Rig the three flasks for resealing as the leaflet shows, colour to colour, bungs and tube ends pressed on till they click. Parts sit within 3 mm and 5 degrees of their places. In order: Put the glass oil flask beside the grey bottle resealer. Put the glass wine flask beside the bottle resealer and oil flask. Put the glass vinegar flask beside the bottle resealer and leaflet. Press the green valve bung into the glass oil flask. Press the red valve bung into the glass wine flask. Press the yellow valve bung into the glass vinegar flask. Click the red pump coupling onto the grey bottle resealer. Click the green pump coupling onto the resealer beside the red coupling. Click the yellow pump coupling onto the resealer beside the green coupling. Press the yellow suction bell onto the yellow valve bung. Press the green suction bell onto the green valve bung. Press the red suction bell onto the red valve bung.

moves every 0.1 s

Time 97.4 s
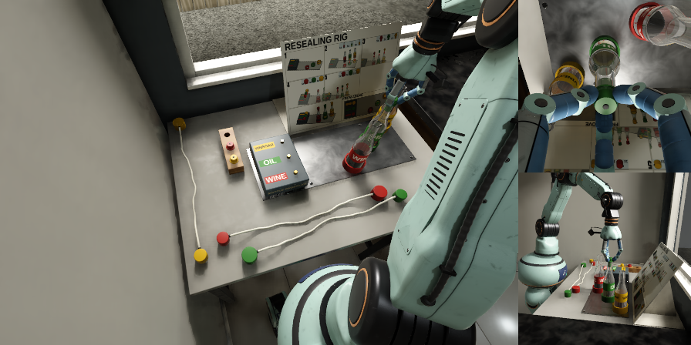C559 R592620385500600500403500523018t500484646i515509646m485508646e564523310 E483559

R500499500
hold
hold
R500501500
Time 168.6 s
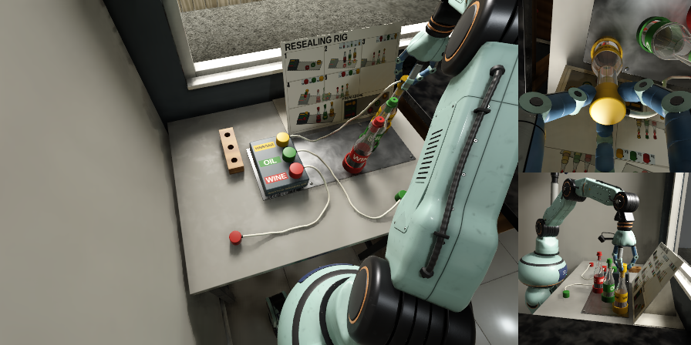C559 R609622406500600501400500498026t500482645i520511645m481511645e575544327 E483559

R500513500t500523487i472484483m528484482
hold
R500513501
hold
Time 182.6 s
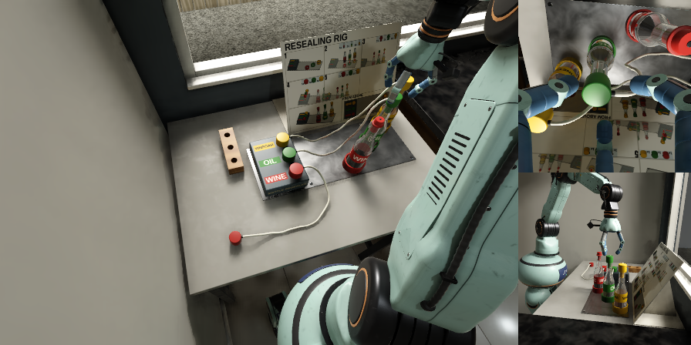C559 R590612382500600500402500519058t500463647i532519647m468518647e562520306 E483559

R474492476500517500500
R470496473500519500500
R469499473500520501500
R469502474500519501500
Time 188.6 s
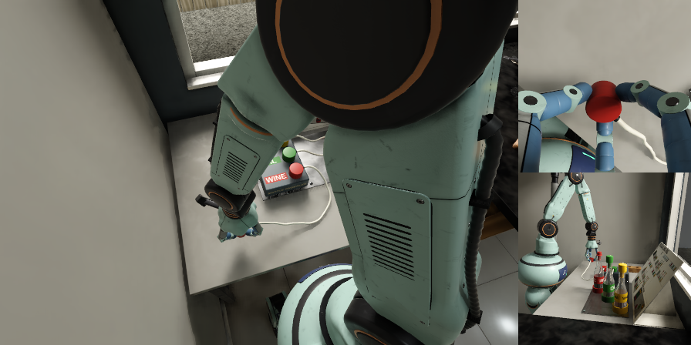C559 R487657304499600500575500566027t500477646i518510646m481511646e515515286 E483559

R518485512500481499500
R519486513500480500500
R520487513500480500500
R520488513500481499500
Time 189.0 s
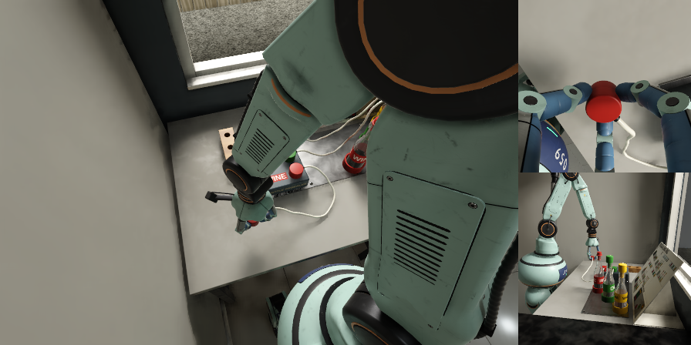C559 R496651309499600500552501585027t500477646i518510646m481511646e524511284 E483559

R519489513500481499500
R519489513500481499500
R520489513500480499500
R520489514501480500500
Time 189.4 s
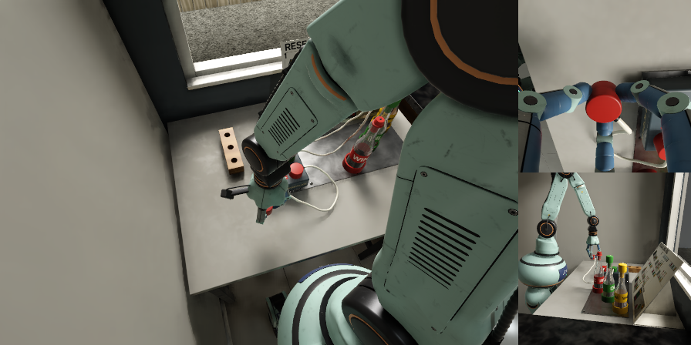C559 R503647314500600500529501596027t500477646i518510646m481511646e531509281 E483559

R520489513501481500500
R520489513500481499500
R519489513500481499500
R519489514500480499500
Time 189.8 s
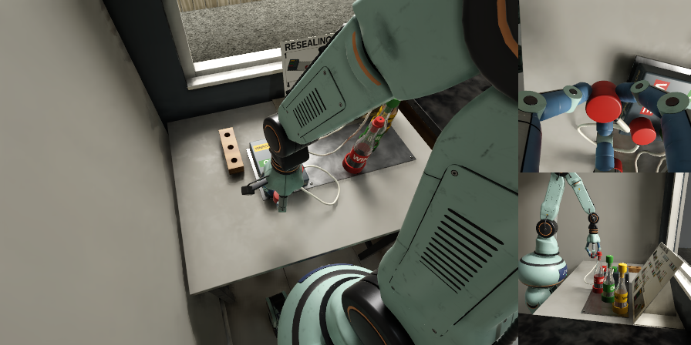C559 R512642320499600500500500600027t500477646i518510646m481511646e537507279 E483559

R520488513500480499500
R520488513500481499500
R520488513500481500500
R519489513500481500500
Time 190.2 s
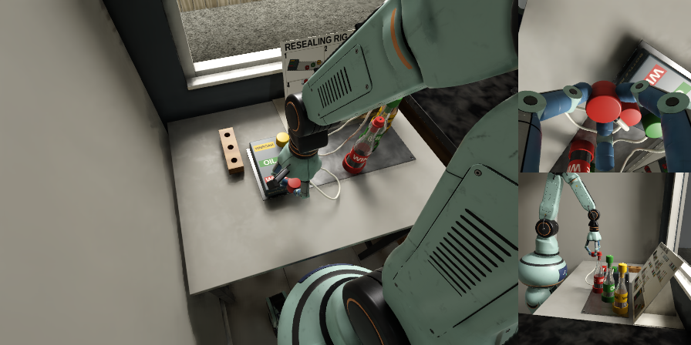C559 R521636327499600499468500595027t500477646i518510646m481511646e540506276 E483559

R519488514501481499500
R519488513501480499500
R519488513500480499500
R519488513500481499500
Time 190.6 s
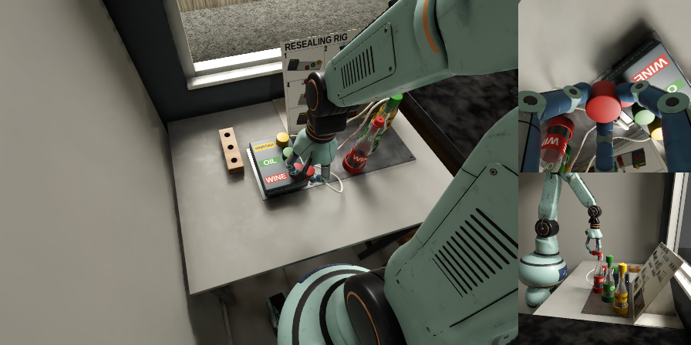C559 R530631332499600500441500581027t500477646i518510646m481511646e543505274 E483559

R520488513500481499500
R520488513500481499500
R519488513500481499500
R519488513500481500500
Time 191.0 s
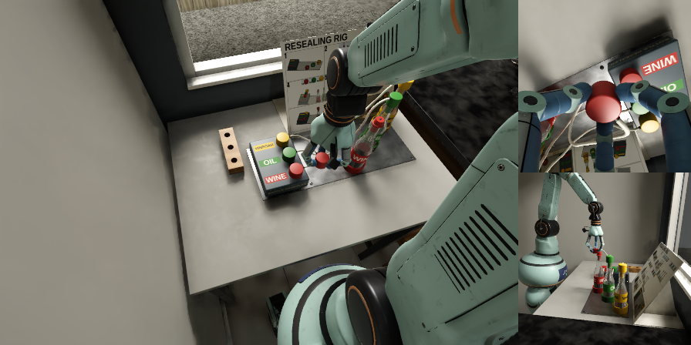C559 R538625338500600500421500561027t500477646i518510646m481511646e544505273 E483559

R519488513500481500500
R519488513500481499500
R519488513500481499500
R519488513500480500500
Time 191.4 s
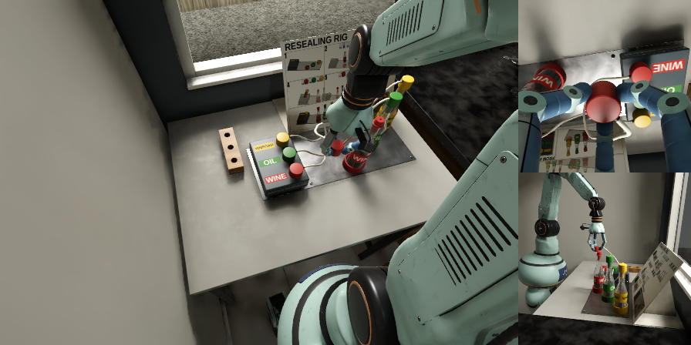C559 R547620344499600500406500535027t500477646i518510646m481511646e546505274 E483559

R520488513500481500500
R520488513500481499500
R519489513500481499500
R519489513500481499500
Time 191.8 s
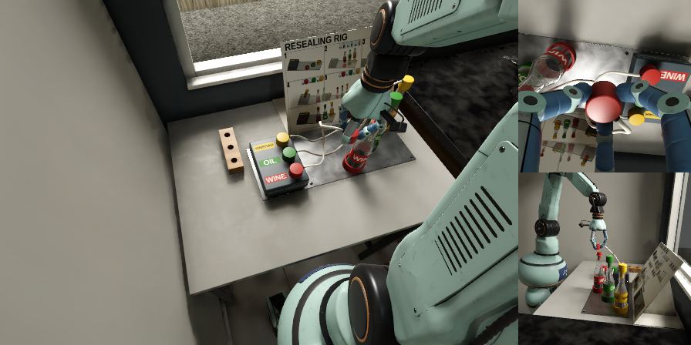C559 R555615350500600500400500507027t500477646i518510646m481511646e547506276 E483559

R520489513500481500500
R519488513500481500500
R519488514500480500500
R519489513500481499500
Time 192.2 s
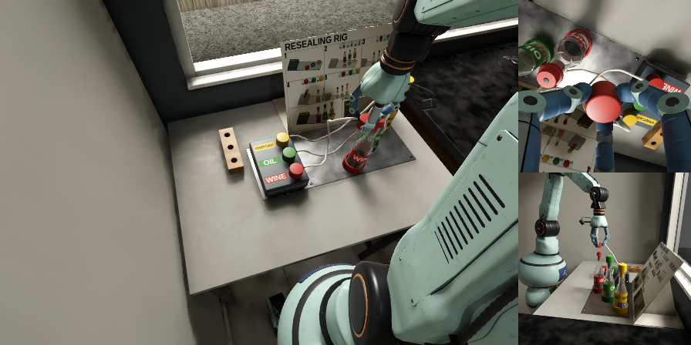C559 R563610356499600499403499478027t500477646i518510646m481511646e549506280 E483559

R520489513500481499500
R520488513500481500500
R520488513500481500500
R518489512501481500500
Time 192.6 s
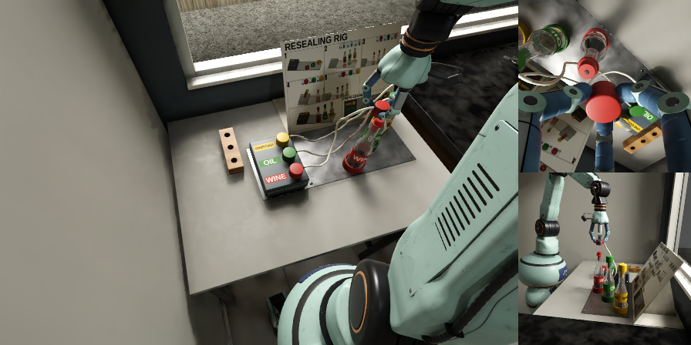C559 R572605361499600500413499451027t500477646i518510646m481511646e551508284 E483559

R516491511500483500500
R512493508500488499500
R507496505
R502499501500499500500
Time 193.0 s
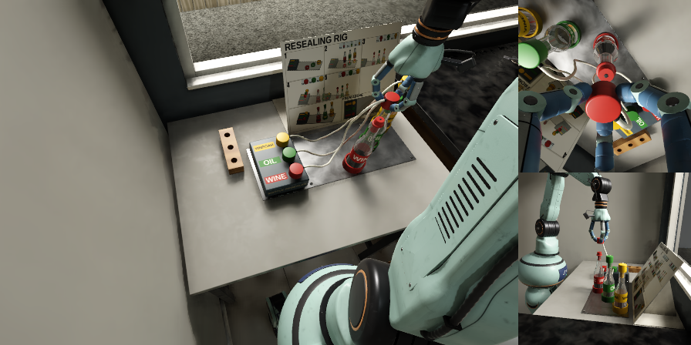C559 R576602364500600500421500439027t500477646i518510646m481511646e553509286 E483559

Rt500514494m517489491
hold
hold
hold
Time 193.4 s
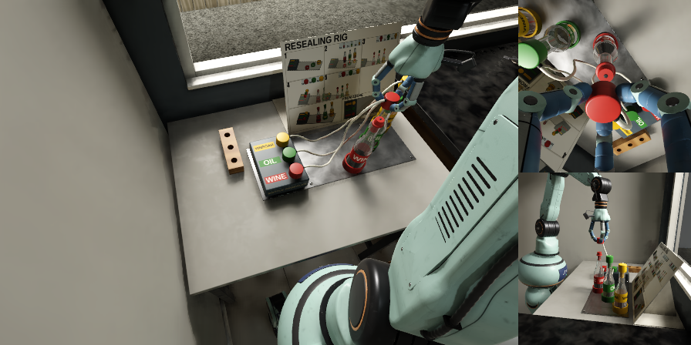C559 R576602364500600500421500439027t500477646i518510646m481511646e553509286 E483559

hold
R499506499t500521490i475486484m525485484
R499513499500501500500t500523488i471484481m529483481
R500519499500503500500t500524487i471484480m529483480
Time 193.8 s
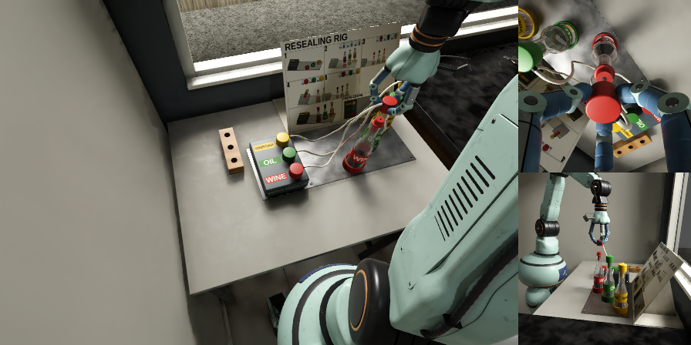C559 R576606364500600500420500440026t500478646i517510646m481511646e553509287 E483559

R500521499500503500500
R500517499500502500500
R500511499
R500508499501501500500
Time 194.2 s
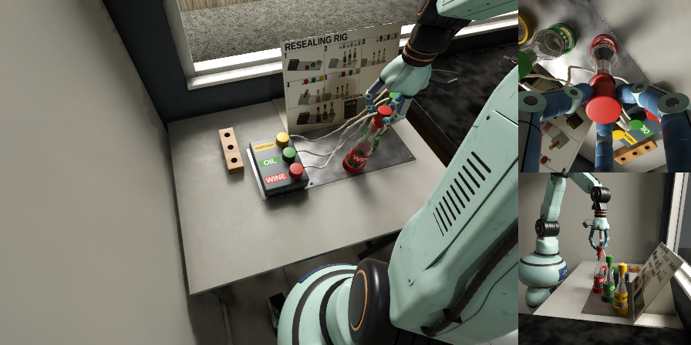C559 R576612363500600499419499442026t500478645i517511646m481511646e554510289 E483559

R500507500
R500506501500500500500
R500507500
R500508500
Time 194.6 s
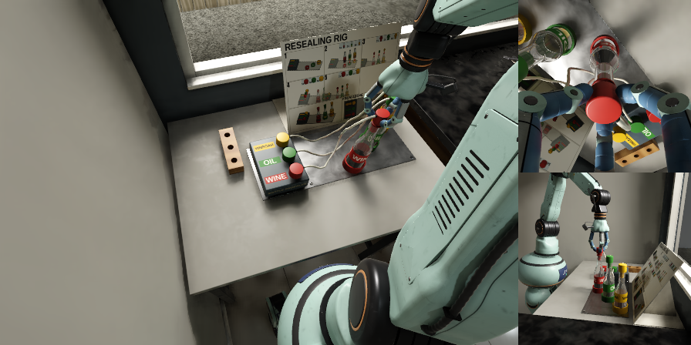C559 R576615364500600500418500442026t500479645i517511646m481511646e554510291 E483559

R500510500
R499511500
R499513500
R500513500
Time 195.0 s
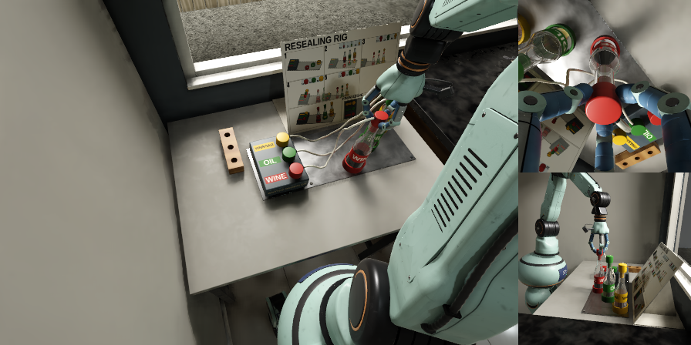C559 R576618364500600500418500442026t500479645i517511645m481510645e554511292 E483559

R500514499
R500514500
hold
hold
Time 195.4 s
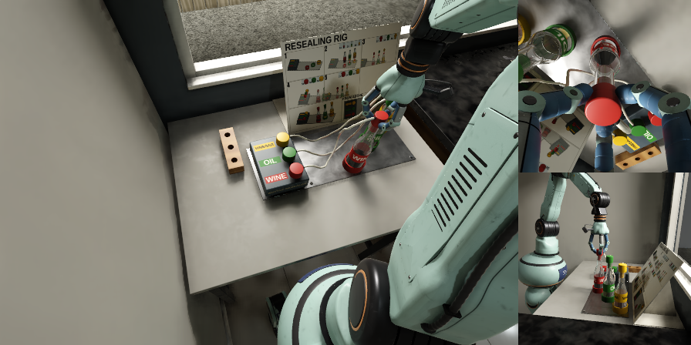C559 R577618364500600501418501442026t500478645i517511644m481510644e555511292 E483559

R499508500
R499502500
R500498500
R500494500
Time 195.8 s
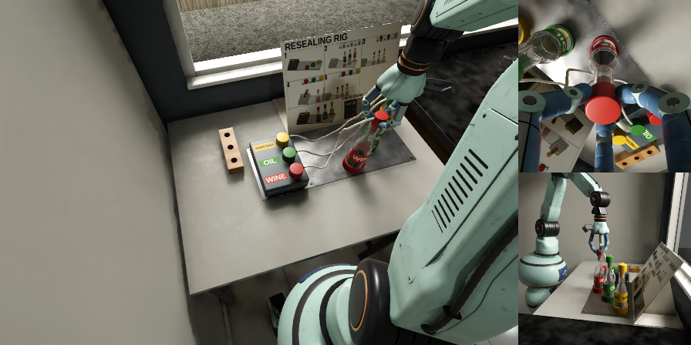C559 R576617363500600500418500442026t500478645i517510645m481510645e554511291 E483559

R500493500
hold
hold
hold
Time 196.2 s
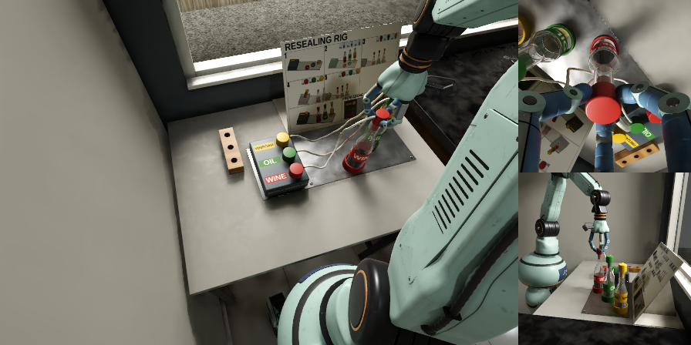C559 R576616363500600500418500442026t500478645i517510645m481510645e554511291 E483559

R500502500
R500504500
R500504500
R500503500t500517492i478487487m523487487
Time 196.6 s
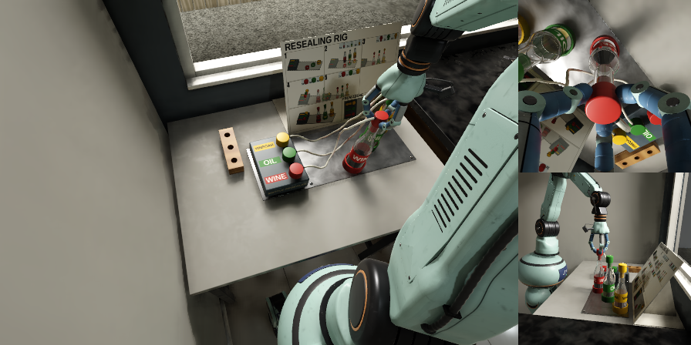C559 R576617364500600500418500442026t500478645i517510645m481510645e554511291 E483559

Rt500506498i492495497m508495497
Rt500499500i501500500m499500500
R500500500t500497500i502502500m497502500
Rt500496500i504503500m496502500
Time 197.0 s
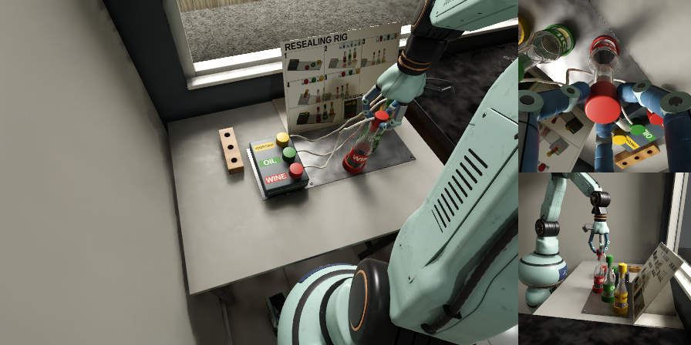C559 R576617364500600500418500442031t500475646i519511646m479511646e554511292 E483559

Rt500492500i508505500m493504500
Rt500494501i508504501m494504501
Rm496503501
R500499499
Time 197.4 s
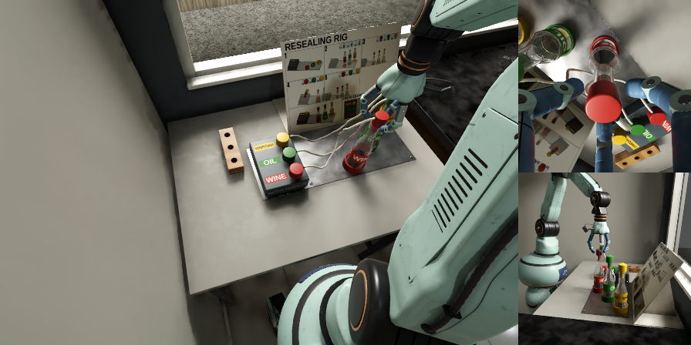C559 R576617364500600500418500442047t500468646i527516646m473515646e554511291 E483559

R500493500
R500483500
R500470499
R499459497t500494500i505503500m495503500
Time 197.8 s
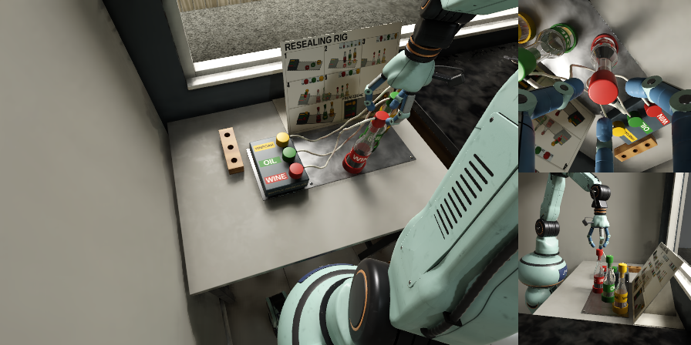C559 R576607363500600500419500442048t500468646i528516646m472516647e553509288 E483559

R498455494t500489500i510505500m490506500
R498456492i509505500
R499467493
R499478495t500498500
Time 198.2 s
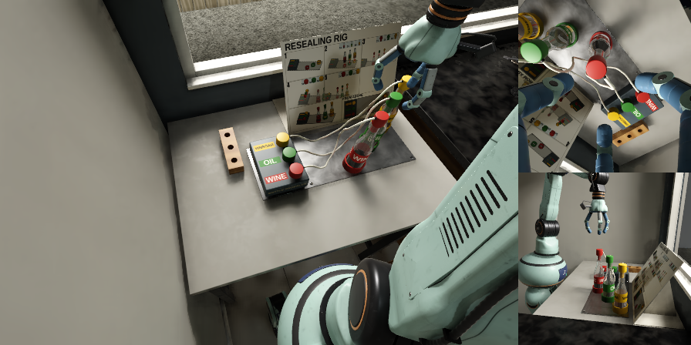C559 R576592361500600501419500442068t500458646i537521646m463521647e551507280 E483559

R500490498
hold
R500500500
hold
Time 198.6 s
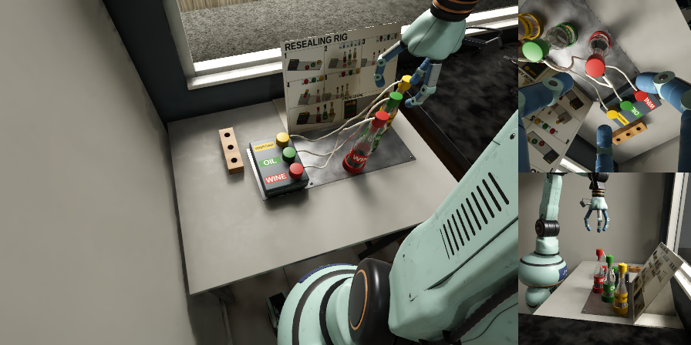C559 R575589360500600500419500442070t500457646i537521646m463521647e551506279 E483559

hold
hold
hold
hold
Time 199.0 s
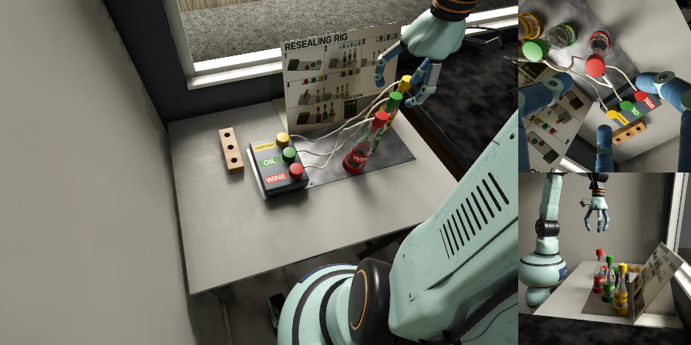C559 R575589360500600500419500442070t500457646i537521646m463521647e551506279 E483559

hold
hold
hold
hold
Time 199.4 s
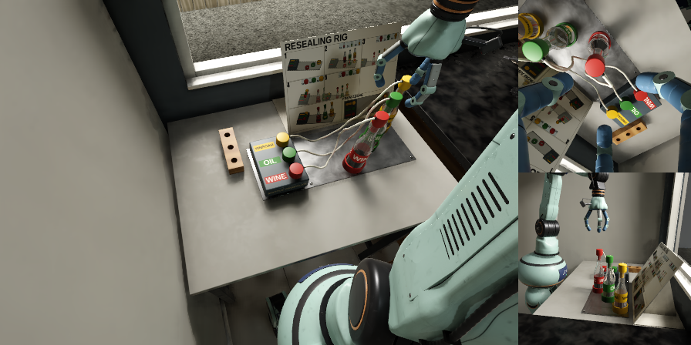C559 R575589360500600500419500442070t500457646i537521646m463521647e551506279 E483559

done
